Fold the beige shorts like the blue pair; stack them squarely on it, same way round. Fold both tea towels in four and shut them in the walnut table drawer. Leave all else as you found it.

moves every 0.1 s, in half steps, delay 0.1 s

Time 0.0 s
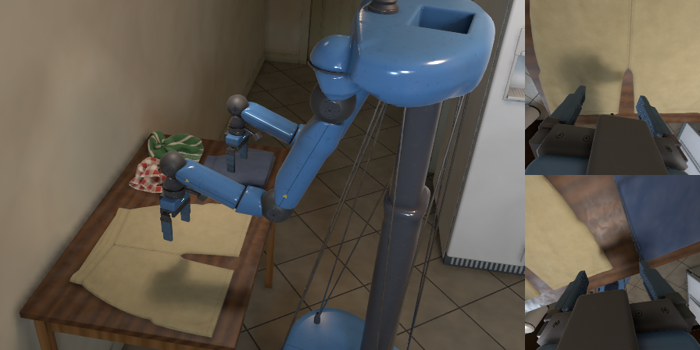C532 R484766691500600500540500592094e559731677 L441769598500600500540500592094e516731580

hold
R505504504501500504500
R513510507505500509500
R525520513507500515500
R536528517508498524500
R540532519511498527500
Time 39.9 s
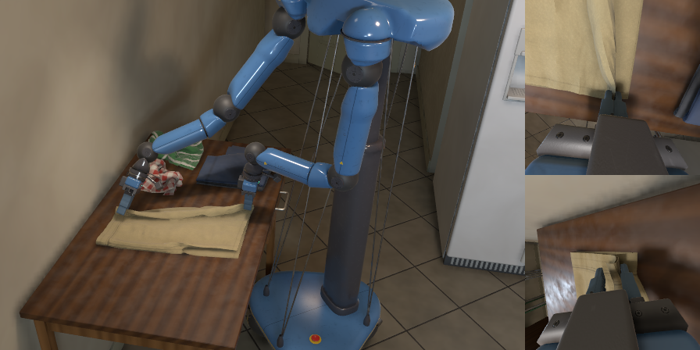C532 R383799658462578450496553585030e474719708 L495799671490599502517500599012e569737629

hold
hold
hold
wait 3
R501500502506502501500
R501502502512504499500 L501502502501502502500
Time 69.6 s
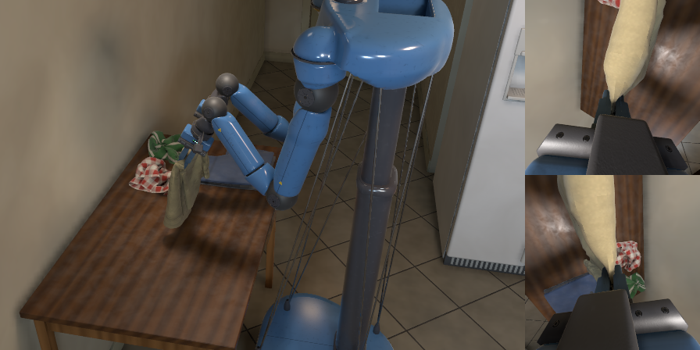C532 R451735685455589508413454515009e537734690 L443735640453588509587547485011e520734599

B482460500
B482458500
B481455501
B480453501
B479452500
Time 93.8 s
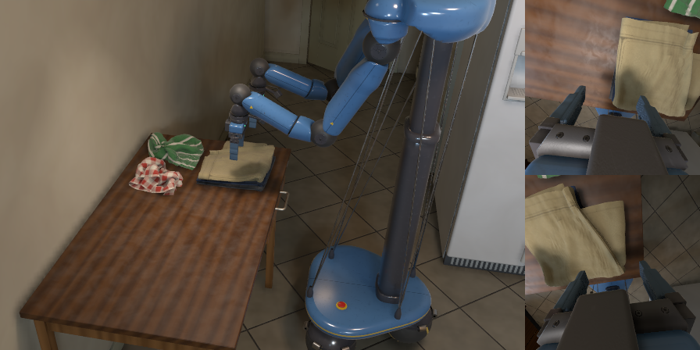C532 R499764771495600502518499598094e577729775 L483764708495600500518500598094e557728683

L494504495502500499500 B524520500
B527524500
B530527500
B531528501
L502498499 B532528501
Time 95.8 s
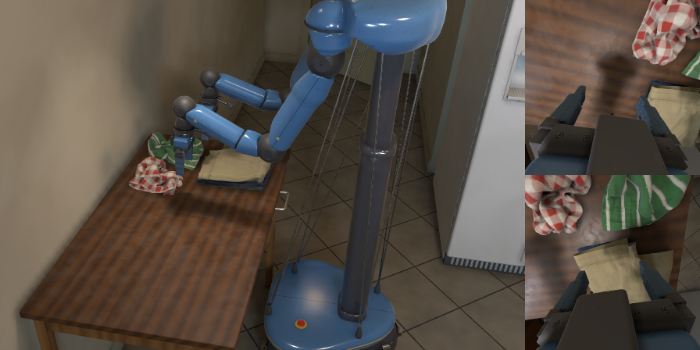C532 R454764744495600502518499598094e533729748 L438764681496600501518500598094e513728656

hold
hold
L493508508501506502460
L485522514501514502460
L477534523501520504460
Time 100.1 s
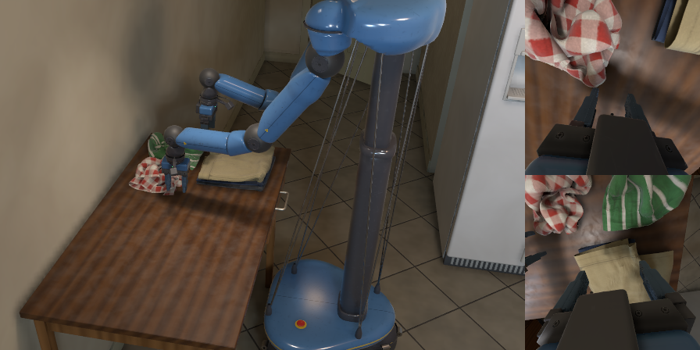C532 R454764744495600502518499598094e533729748 L428797693498600505599503484050e503722662

L506512498496532501500
L506512495496534498500
L505510496496534498500
L503510498497532500500
L506512498497532500500
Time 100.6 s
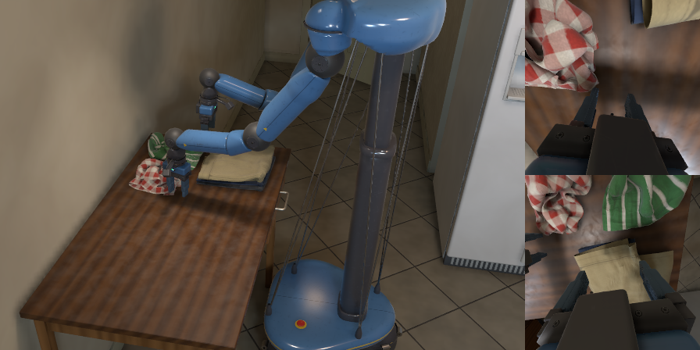C532 R454764744495600502518499598094e533729748 L430800693500600502588501453050e502721663

L505510496497532500500
L503508498498526501500
L502506499498518501500
hold
L501500502500502500500
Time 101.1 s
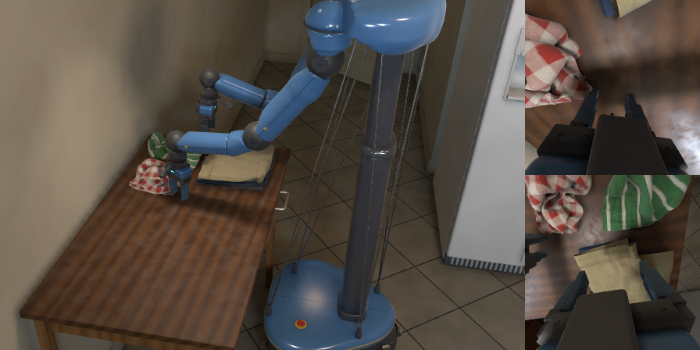C532 R454764744495600502518499598094e533729748 L430803692500600500574500433050e502721663

hold
hold
L500504500
L498510501
L495510506
L493506511
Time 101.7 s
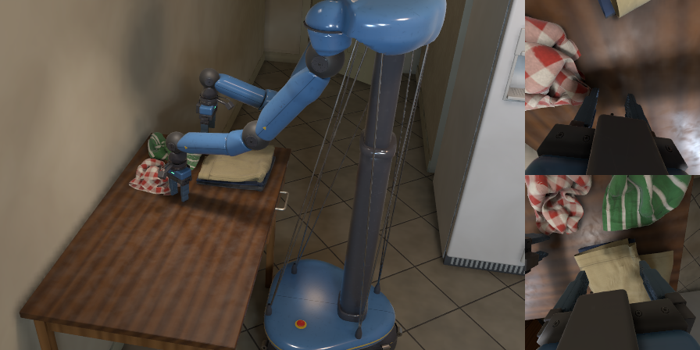C532 R454764744495600502518499598094e533729748 L430804692500600500574500433050e501721663

L491504512
L487500513
L485498514
L482498516
L479500516
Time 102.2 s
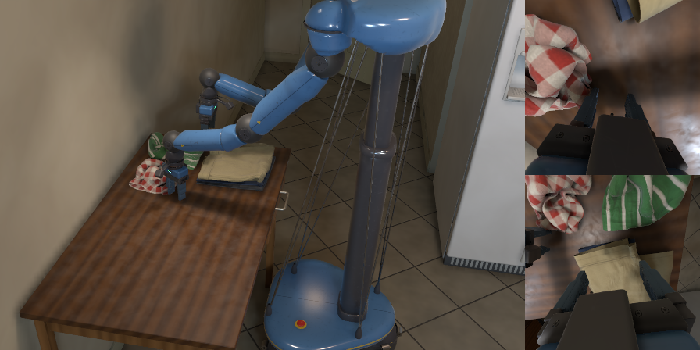C532 R454764744495600502518499598094e533729748 L427805696500600500574500433050e496716667

L478500517
L479500516
L486498511
L495496506e465456517
Le482476509
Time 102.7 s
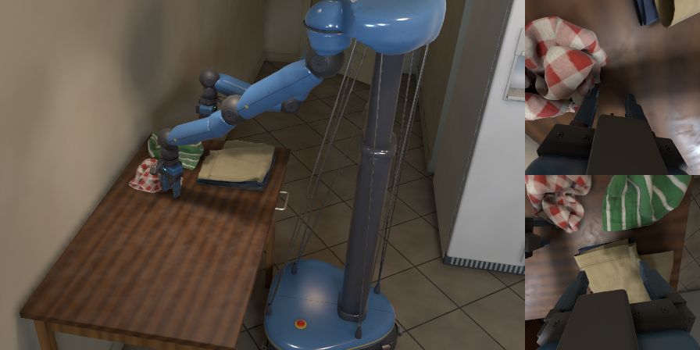C532 R454764744495600502518499598094e533729748 L422805700500600500574500433050e484703673

hold
hold
hold
R500500500
R500502500 L498500501e505514496
R500506500 Le517532492
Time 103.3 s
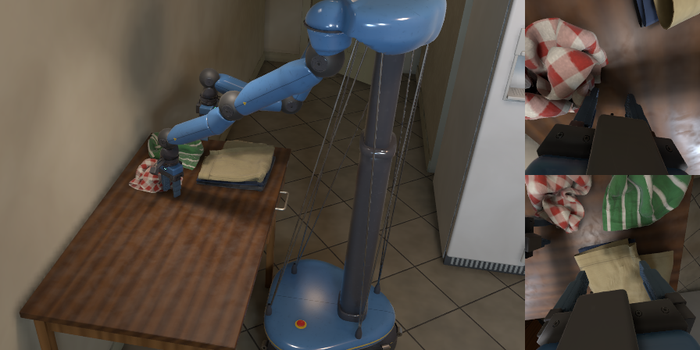C532 R454764744495600502518499598094e533729748 L422805700500600500574500433050e482699674

R500508500 L502500499e521542491
R500508500 Le518536491
R502510499e497512500 Le517534492
R502512499e497514500 Le515534493
R500514500e498516501 Le514532495
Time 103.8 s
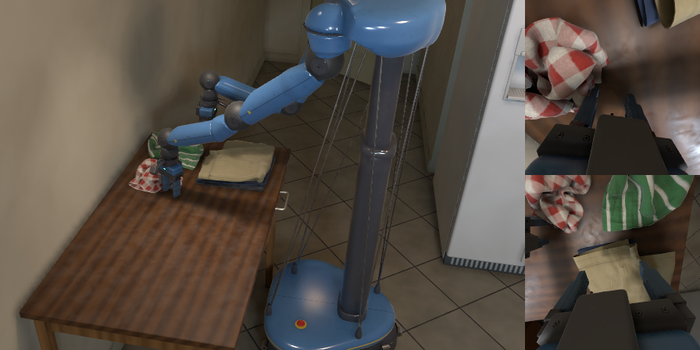C532 R454766744495600502518499598094e533732748 L422805700500600500574500433050e487709672

R500514500e500518500 Le512532493
R501516502e500518500 L500498500e509530495
R501516502e500518500 Le509528495
R500516500e500518500 Le508528497
R500516500e500520500 Le508526497
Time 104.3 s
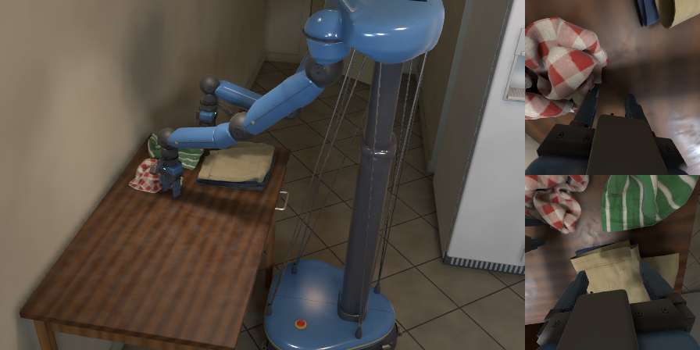C532 R454771744495600502518499598094e533736748 L422805700500600500574500433050e490717670

R500516500e500518500 Le506524498
R500516500e500518500 Le505524496
R502516499e500518500 L500500500e503520498
R502514499e500516500 Le503518498
R500512500e500514500 Le503516500
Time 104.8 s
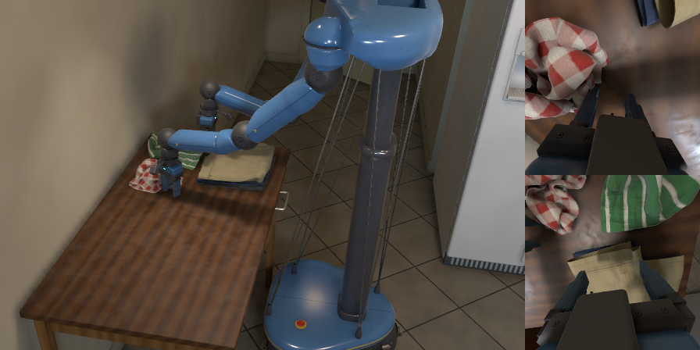C532 R454776744495600502518499598094e533741748 L422805700500600500574500433050e492724669

R500510500e500512500
R500508500e500510500
R500506500e500508500
R500504500
hold
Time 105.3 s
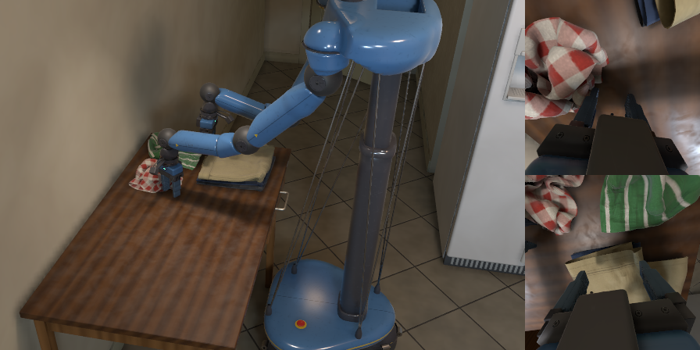C532 R454779744495600502518499598094e533744748 L422805700500600500574500433050e493728669

hold
hold
L500502500
hold
L500504500
L500504500
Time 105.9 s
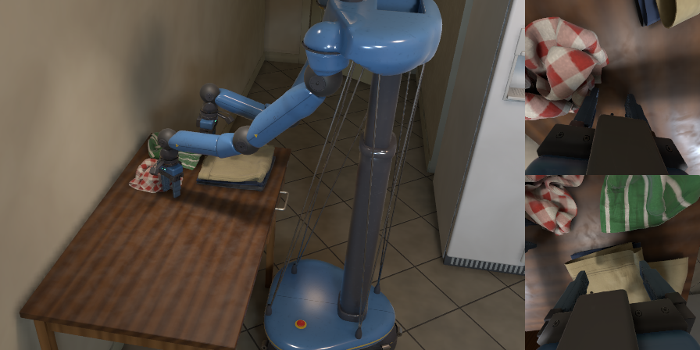C532 R454779744495600502518499598094e533744748 L422805700500600500574500433050e493728669

L500504500
L500504500
hold
hold
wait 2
L503502498
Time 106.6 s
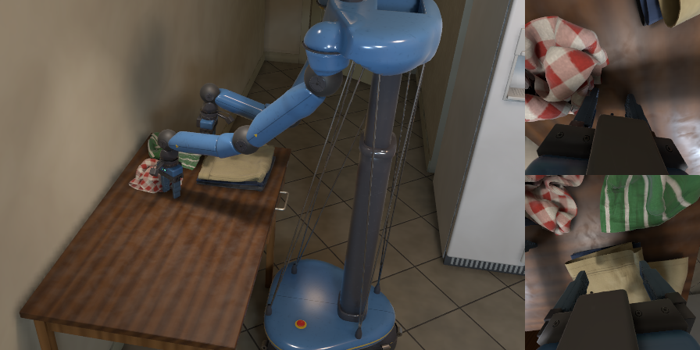C532 R454779744495600502518499598094e533744748 L422806700500600500574500433050e493728669

L508502494
L513502490499500498497
L517502486
L519502482499500498497
L519502482
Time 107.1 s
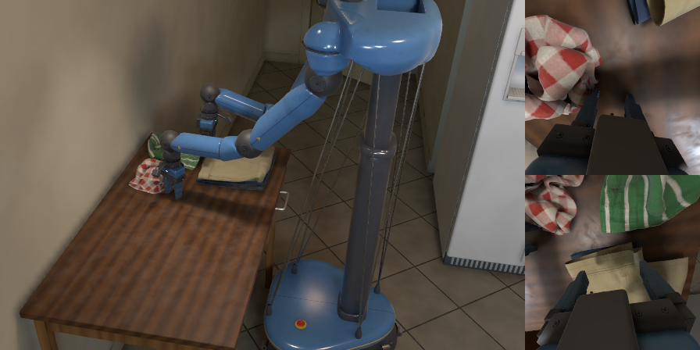C532 R454779744495600502518499598094e533744748 L424806698500600500574500433047e496731667

L519504482
L519504482
L521504481
L521504481
L521504481
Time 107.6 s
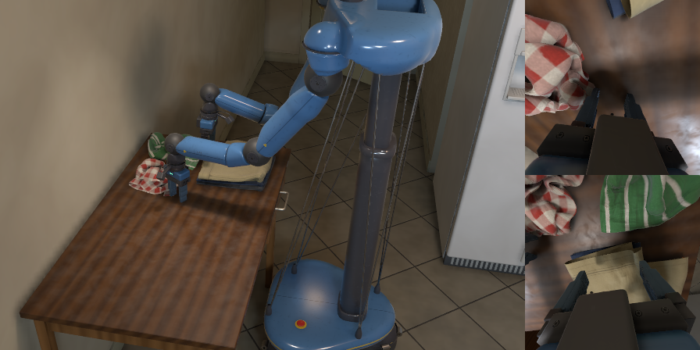C532 R454779744495600502518499598094e533744748 L429806693500600500574500433047e502736663

L522504483
L519504485
L515504486
L510504490
hold
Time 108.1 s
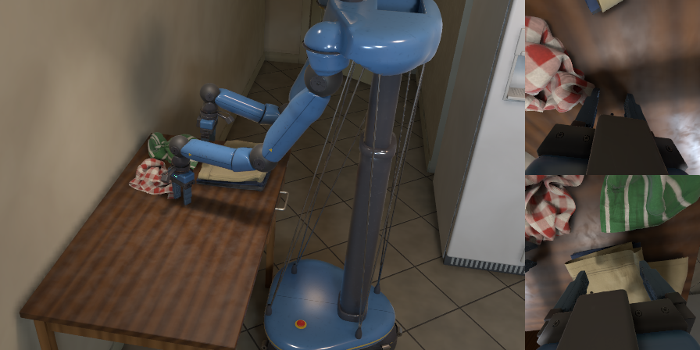C532 R454779744495600502518499598094e533744748 L433806690499600500574501433047e508740660

hold
hold
L502492499
L502482499
L499474498
L497468500
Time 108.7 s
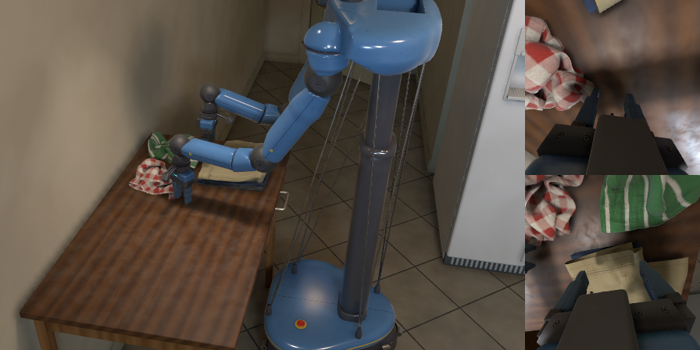C532 R454779744495600502518499598094e533744748 L434804689500600500574500433047e508740660

L487468500
L476472501
L464476503
L457480503
L461488502
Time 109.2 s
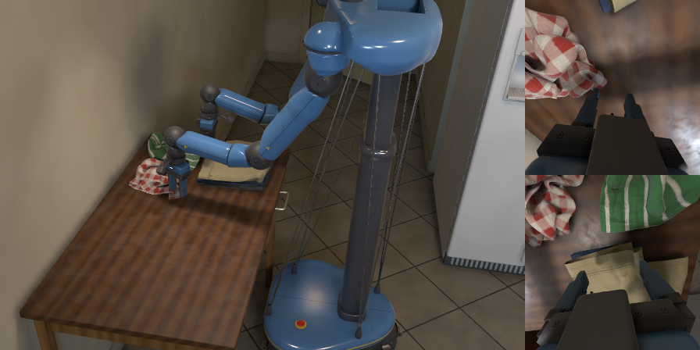C532 R454779744495600502518499598094e533744748 L429796689500600500574500433047e503737661

L470494501
L483496501500500500500
hold
hold
hold
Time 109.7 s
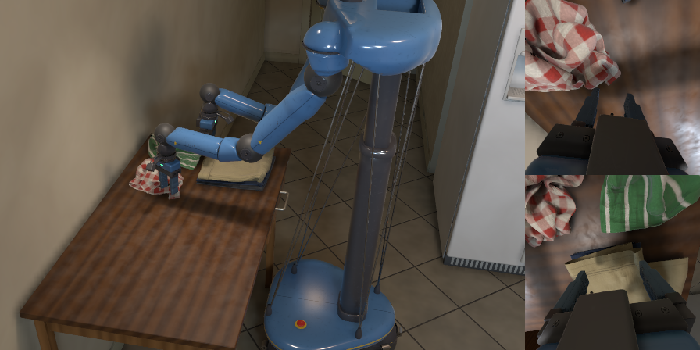C532 R454779744495600502518499598094e533744748 L422795690501600500574499433047e497733663

L503500500500494500484
L503500500500484500500
L503500500500476500500
L503500500500470500500
L504502502500468500500
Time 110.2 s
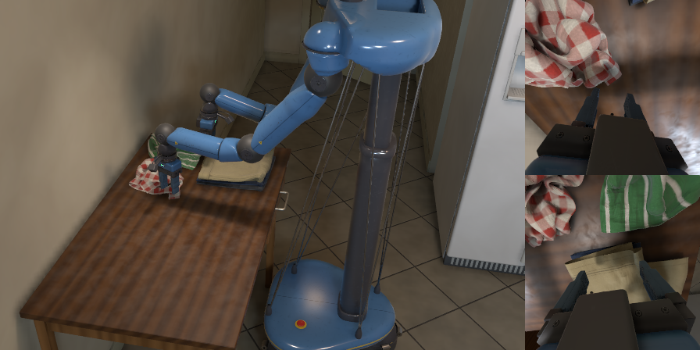C532 R454779744495600502518499598094e533744748 L422795690501600500579499439047e497733663

L502502503500466500500
L502502503500466500500
L502502503500468500500
L505504504500468500500
L505506504500466500500
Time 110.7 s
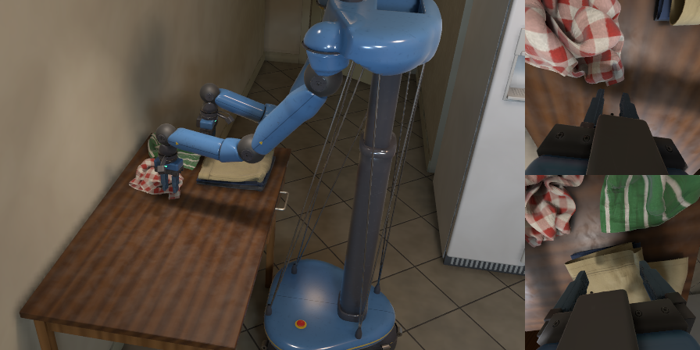C532 R454779744495600502518499598094e533744748 L423795691501600500595499470031e498733663

L504506505500466500500
L502506506500468500500
L501508504501468502500
L502508503501468502500
L504510505500466500500
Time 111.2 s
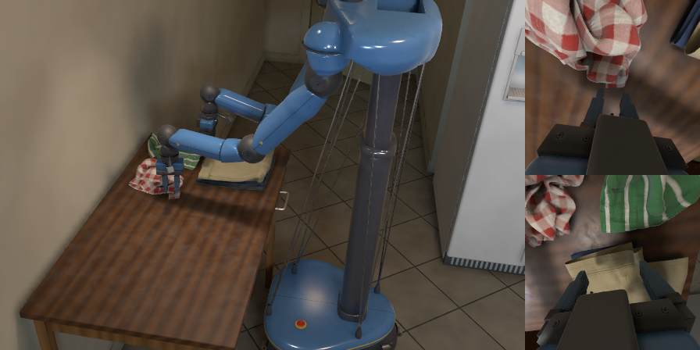C532 R454779744495600502518499598094e533744748 L424797692500600500600500502031e498734663

L502510506500468500500
L502516506500478500500
L502524506500488500500
L501526504500494500500
L501522504
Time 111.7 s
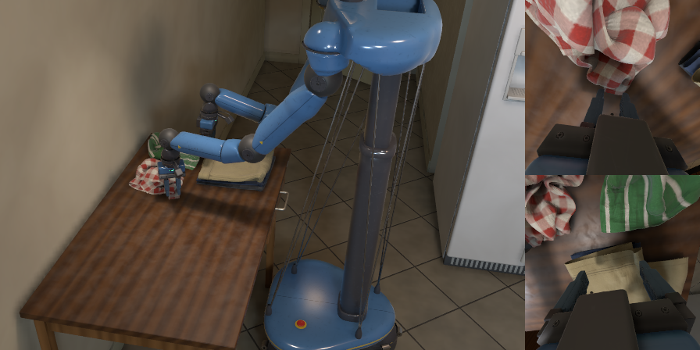C532 R454779744495600502518499598094e533744748 L424802693500600500596500526031e498733664

L501512502
hold
hold
hold
L500500500
L500502500
